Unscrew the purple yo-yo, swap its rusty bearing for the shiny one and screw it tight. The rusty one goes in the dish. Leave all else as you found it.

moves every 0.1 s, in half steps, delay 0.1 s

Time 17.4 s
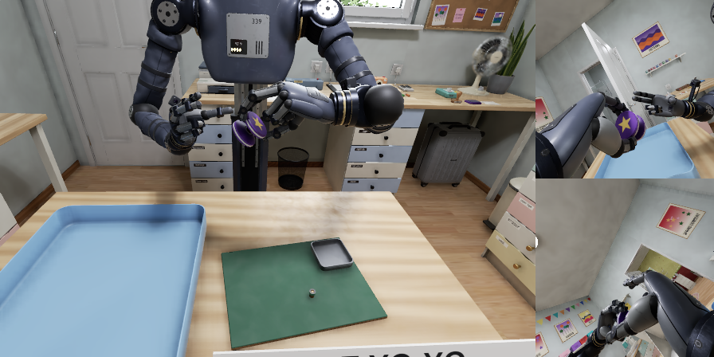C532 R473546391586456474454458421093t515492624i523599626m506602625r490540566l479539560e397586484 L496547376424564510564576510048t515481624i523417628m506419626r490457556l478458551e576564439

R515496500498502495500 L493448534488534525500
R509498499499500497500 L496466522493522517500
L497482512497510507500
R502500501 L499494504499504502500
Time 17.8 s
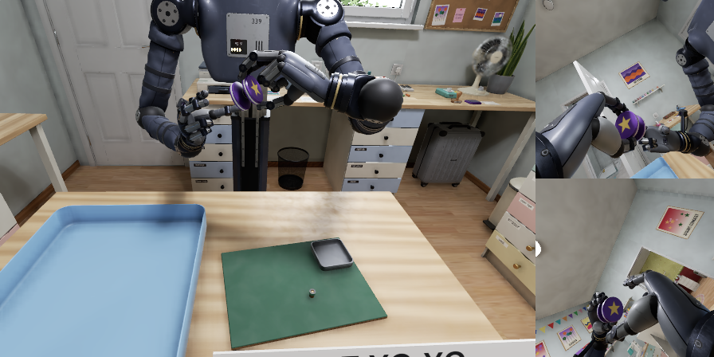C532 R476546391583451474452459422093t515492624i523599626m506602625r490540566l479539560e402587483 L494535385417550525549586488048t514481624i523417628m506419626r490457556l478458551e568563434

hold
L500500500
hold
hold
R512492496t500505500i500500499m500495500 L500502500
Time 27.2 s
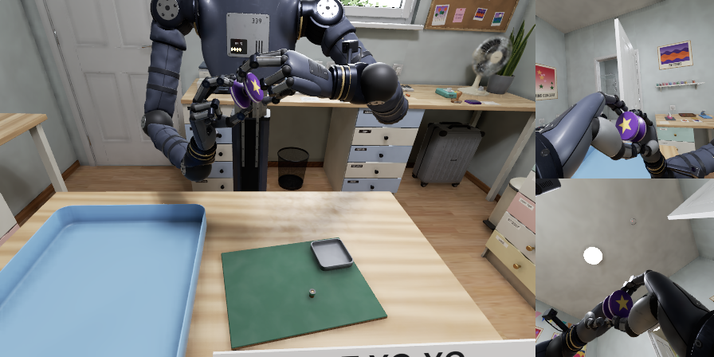C532 R486540387583450474445419479048t516518624i523582628m507580625r490543556l478542551e414586463 L495535385417550526556573539065t515493625i523413626m506413625r490460566l479461559e587559443

R500500504579454476500 L497500501439536519500
R500500504566462481500 L497498501451530515500
R500498504544474487500 L499498502467522508500
L500498500486510503500
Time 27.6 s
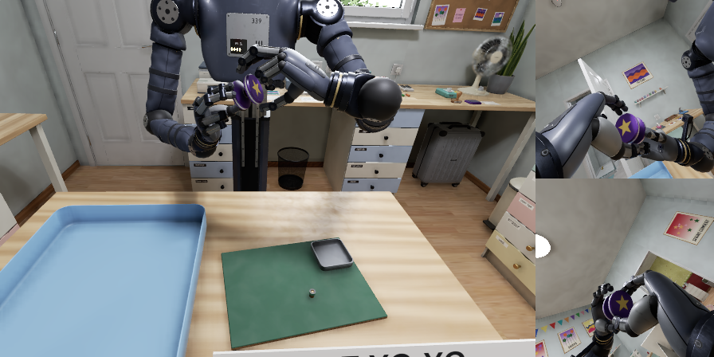C532 R486541388583450475451456425048t515517624i523582628m507580625r490543556l478542551e411589476 L494535385417549526549587492065t515494625i523413626m506413625r490460566l479461559e573562435

R500500500 L500500500497502501500
R500500500500500500500
R500500500500500500500
Lt500496500i500503500m500505500
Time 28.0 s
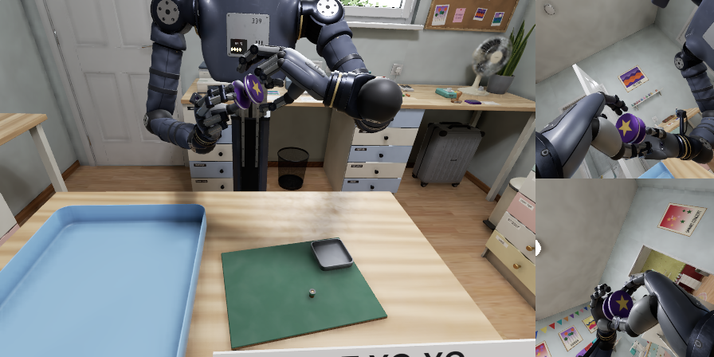C532 R486540388583450475452460422048t515517624i523582628m507580625r490543556l478542551e410589478 L494535385417549526548587487065t515494625i523413626m506413625r490460566l479461559e571561434

hold
Lt500496500i500504500m500505500
Lt500496500i500504500m500505500
Lt500496500i500504500m500505500
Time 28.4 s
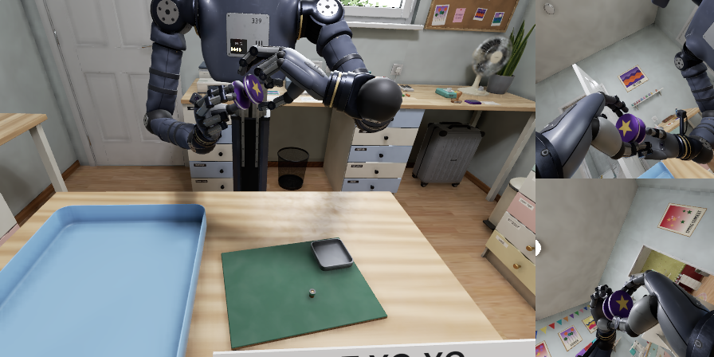C532 R486541388583450474452460422048t515517624i523582628m507580625r490543556l478542551e410589478 L494535385417549526548587488058t515490625i523416626m506418625r490460566l479461559e571561434

Lt500501500i500504500m500505500
Li500505500m500505500
Li500505500m501500500
Li500505500m500499500
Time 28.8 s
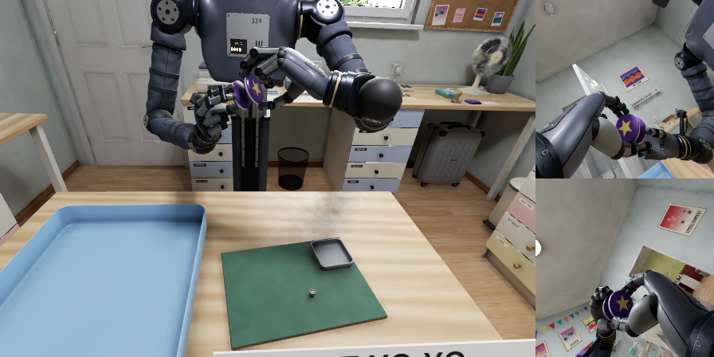C532 R486541388583450474452460422048t515517624i523582628m507580625r490543556l478542551e410589478 L494535385417549526548587488053t515491625i523423626m506423626r490460566l479461559e571561434

Li500506500
Lt500493500i500504499m500504499
Rt502532491i500497500m499473490 Lt501478497i499510498m500511497r500499498l500500498
Lt502465493i498516496m499517495r500500497l501500497
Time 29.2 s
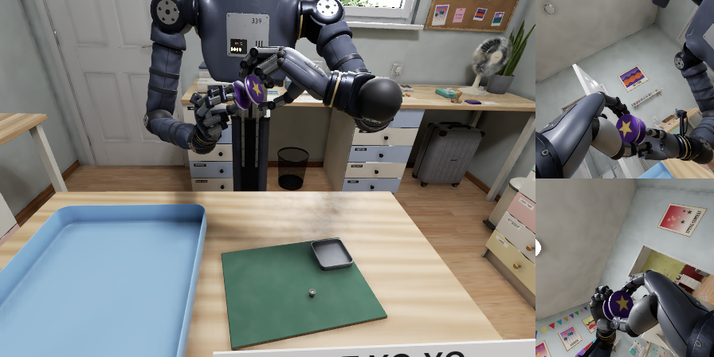C532 R486541388583450474452460422048t514517624i523582628m507580625r490543556l478542551e410589478 L494535385417549526548587488051t515490625i524425626m506423625r490460566l479461559e571561434

Lt503462491i498519496m499517495r500500497
R500498500490508504500 L500500500508496497500t503461490i498521495m499519494r500500497l501499497
R500498500468520509500 L501500498523486492500m500519494r500500497
R500498500447532515500 L503500499539476488500r500500497l500500498e545504529
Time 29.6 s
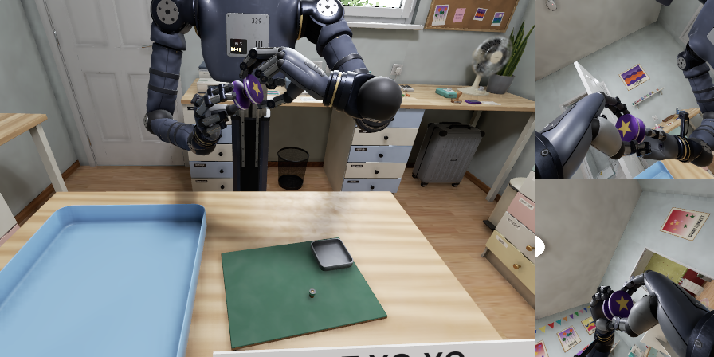C532 R486541388583451474449453427048t515517624i523582628m506580625r490543556l478542551e410589477 L494535385417550526550586493047t515487624i524426626m506424625r490460562l479460556e572561434

R501498498428542523500 L504500500554468483500r500500497l500500498
R499498497419546526500 L504500500562462480500
R496496499417548525500 L502500501562460480500r500499497l500499498
R496496500417550525500 L502500501562462480500
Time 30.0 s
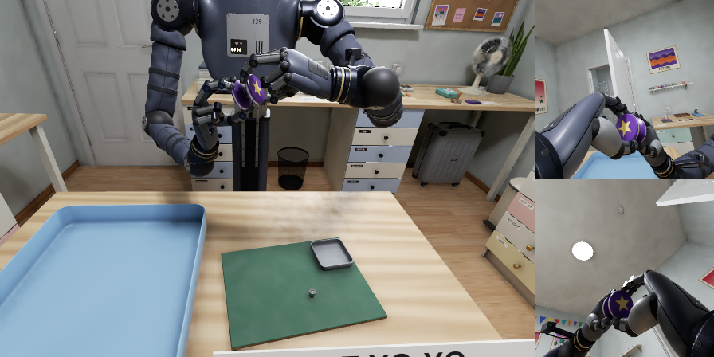C532 R486541388583451474446418482048t516517624i523582628m506579625r490543556l478542551e413587466 L495534385417550526556572540047t515487624i524425626m506424625r490460559l479460553e583561441

R496494500417550525500 L502500501564462480500
R496494499417548525500 L503500499562460480500r499499499l500499499e570420509
R496494499418548523500 L505500498559462481500
R496494500419548524500 L505500498559462481500
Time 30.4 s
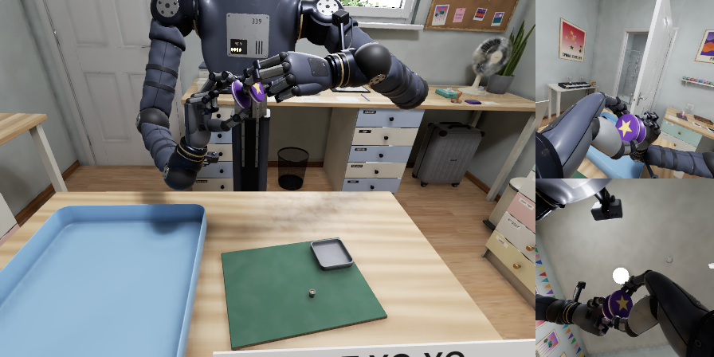C532 R486540387583451474470420552048t516517624i523582628m506579625r490543556l478542551e415582453 L495534385417550526547534581047t515487624i524425626m506424625r490459557l478459552e598548445

R496496500419548524500 L503500499561462481500r500499499l500499499
R495496502419546526500 L503500499562462480500
R495496502419548526500 L503498499562462480500
R496496500417550525500 L503498497562462480500
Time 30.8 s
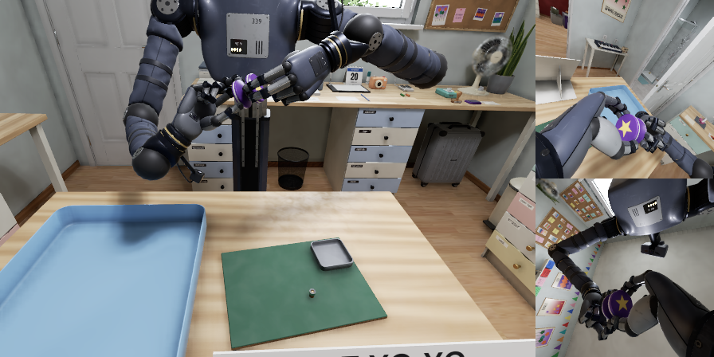C532 R486540388583451474514473595048t517517624i523582628m506579625r490543556l478542551e407575445 L495534385417549526519480596047t515487624i524426626m506424625r490458556l478458551e603531440

R497498501416550527500 L503498497563462478500
R497498501416550527500t498533490i500496500m499473489 L503496499563462478500
R495498502416550527500 L503496499562462480500
R495500502416552527500 L503498499562464480500
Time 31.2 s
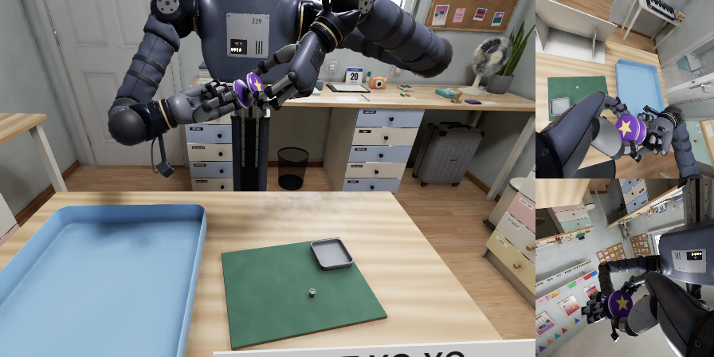C532 R486539388583450475544531584048t517517624i523582628m505579625r490543556l478542551e400573447 L495534385417549526490441580047t515487624i524426626m506424625r490458556l478458551e599524434

R497502503416552527500 L503496499562464480500e462460461
R497502503416550527500 L503496499562462480500
R497502503416550527500e467506545 L503496499562462480500
R497504503416550527500 L503496499564464480500
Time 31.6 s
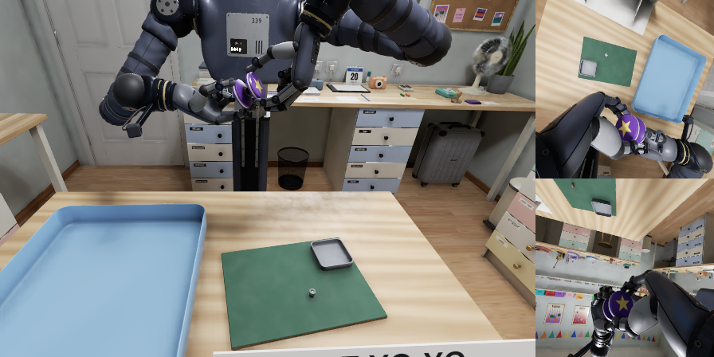C532 R486539388583450475555579527048t516517624i523582628m505579625r490543556l478542551e390572454 L495535385417550525461416538047t514487624i524426626m506424625r490458556l478458551e591517425

R499504502418552527500 L503494499564464480500
R499506504419550526500e500526554 L503494499562464480500e457474474
R498504506419548526500e507520535 L501494498561464481500e464458481
R499504504424548523500e550552568 L503494499557466482500e471446486
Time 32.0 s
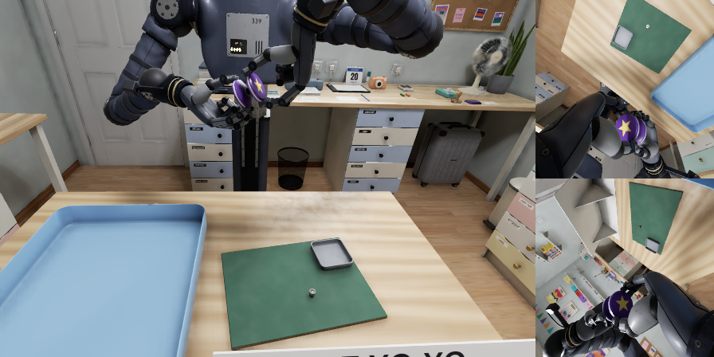C532 R486539388583450475536582455048t516517624i523581628m505579625r490543556l478542551e388576464 L496535385417550526445418483047t514486624i524425626m506423626r490458556l478458551e581512419

R497504503436540520500 L502492501547472484500e476454490
R497506503455530516500 L504494501534478490500t505463490i497522494m499521493r500499500e483472493
R499508504477516510500 L504494500519490495500
R497508501
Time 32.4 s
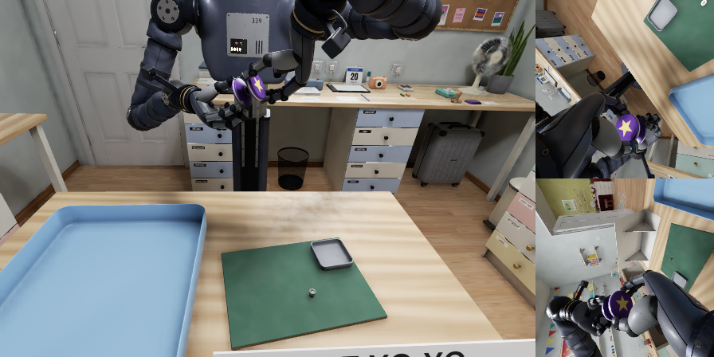C532 R486539389583450475510557418048t516517624i523581628m505579625r490543556l478542551e398584475 L496534385417550526444435448047t516487624i524425626m506424626r490457556l478458551e575503416

L501496496499500502500
R495506502502502501500t497533490
hold
R497506503
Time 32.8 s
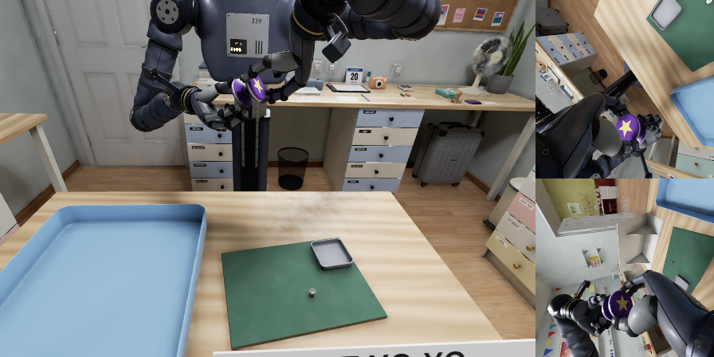C532 R486539388583450474508556417048t516517624i523581628m505579625r490543556l478542551e400586477 L496534385417550526444436447047t517487625i523425626m506424626r490457556l478458551e575503416

Lt500475495i499515497m500513496
R496508500504498500500 L501496498497500501500t500494500i500503500m500503500
L498498499497502503500t500501500i500499500m500499500
R497506503504498500500 L497498501495502502500t500502500i499498500m500498500
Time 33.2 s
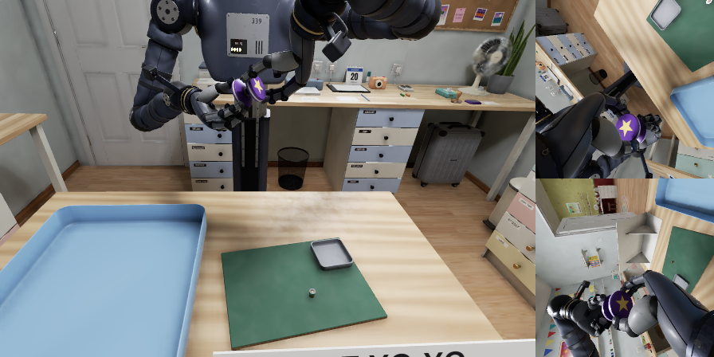C532 R486540388583450474509556418048t515517624i523581628m505579625r490543556l478542551e399585476 L496534385418550526444436448049t518488625i524423626m506423626r490457556l478458551e575503416

R499504504507496499500 L497500503495502502500t499504499i499498499m500498499
R499498504510494496500 L495500502492504503500t499505499i499496499m500496499r500500501l500500501
R499498502519488495500 L495502502485510505500t499507500i500491499m500490499r500502503l500502503
R499498502534480490500 L497502501473516509500t498504500i500491499m500489499r500503504l501502505
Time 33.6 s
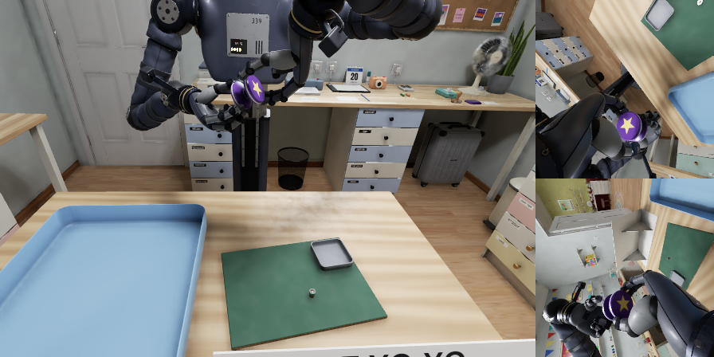C532 R486540388583450474513562423048t514517624i523581628m505580625r490543556l478542551e397584476 L495534385417550526444432453059t517492624i523417625m506419625r490457557l478458551e575503416

R499496502550470483500 L498502499462522513500t498501501m500493500r500502506l501502506
R499496502562462480500e435442437 L500500500453528516500t499499500i500499500m501500500r500501504
R500498500571458479500e449444439 L502500501446532517500i500502500
R499500497576454477500e481464449 L502500501443534518500t500499500i500503501r500500502l500500502
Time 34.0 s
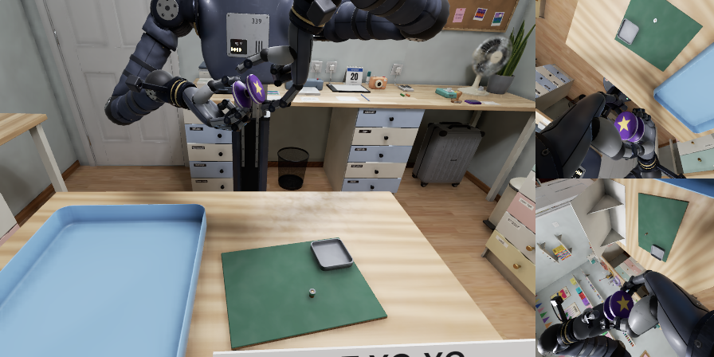C532 R486540389583451474537584459048t513517624i523581628m505580625r490543556l478542551e387576466 L494534385417549526446416488068t516494624i524411625m506411625r490460563l479460557e580503419

R499498497581450474500t501532491i498497500 L502500501441536519500m500501500r500500502
R500494500585448471500 L502500501436538520500r500500502
R500492500585448470500 L500500500436538520500r500500502e549518535
R499496497587446470500 L500500500435538521500l501501501
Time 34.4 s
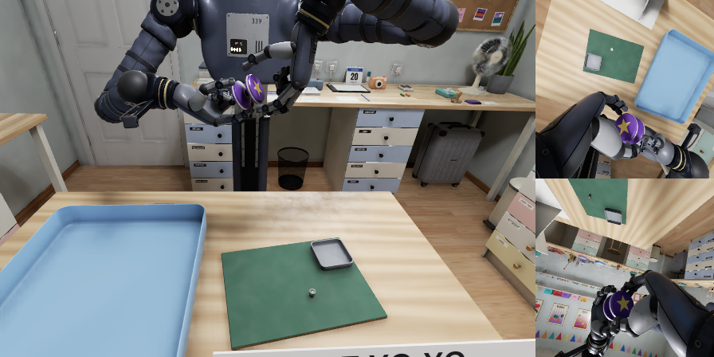C532 R486540389583451473556577531048t513517624i522582628m505580625r490543556l478542551e386571456 L495535385417550526463417542066t516494625i524413626m507413625r490460565l478460559e590507425

R499498497587446470500 L499500502434540521500
R501498496587448470500 L501500503434540521500
R501498496587448472500 L502500501435538521500
R501500498588446473500 L502500501435538521500
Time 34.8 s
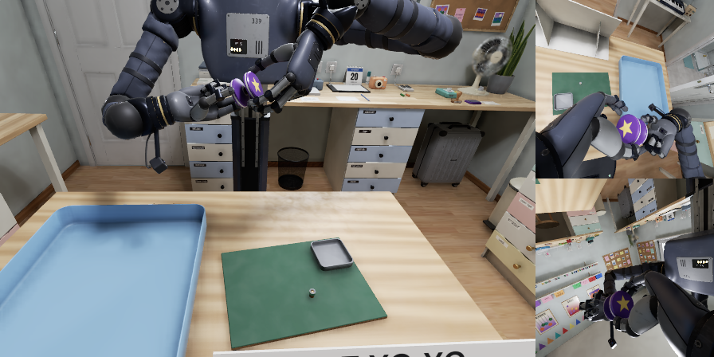C532 R485539388583451474542523588048t513517624i522582628m505580625r490543556l478542551e396571447 L494534385418550526495447585066t515494625i524413626m507413625r490460566l479461560e600513433

R501500498589448471500t502532491i500496500m501473489 L500500500435540521500
R503502499585450471500 L500500500435538521500
R503504499582452473500 L500500500438536520500
R503502499581452474500 L500500500440536521500e492582520
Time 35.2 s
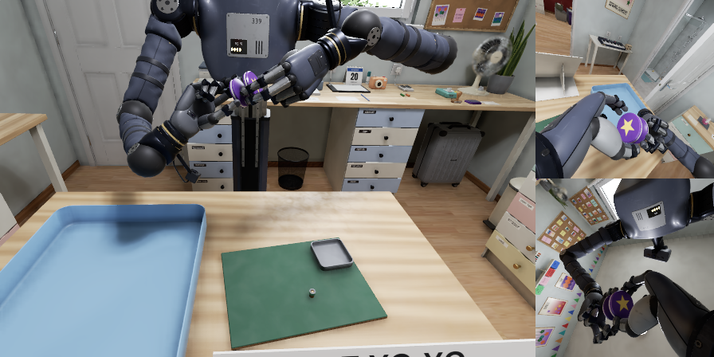C532 R485540388583451474502456590048t514517624i522582628m506579625r490543556l478542551e406574445 L495534385418550526527495596066t515494625i524413626m507413625r490460566l479461560e606523441

R501502498579452474500 L500500500440536521500e469618518
R500502500581454474500 L499502502440536521500e444630512
R502502501584452473500 L500502500438538520500e431618507
R501502503587450472500 L499502502434540521500
